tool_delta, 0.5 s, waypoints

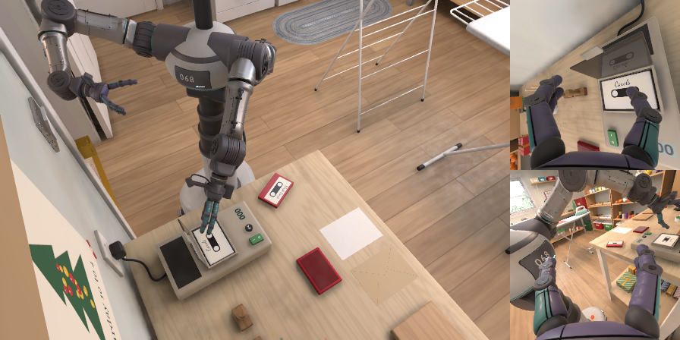R -330 616 680, 99 7 -15, -16 14 -98, 83, tips 0 -50 96, 8 49 97, -8 49 97. L -108 692 351, -30 66 -69, -20 66 72, 70, tips 0 41 96, 8 -40 97, -8 -40 97. Camera 1707, 1 81 58, 100 -1 0

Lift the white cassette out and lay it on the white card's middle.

R500500500 L470531504468510457498t500499500i500501499m500501499
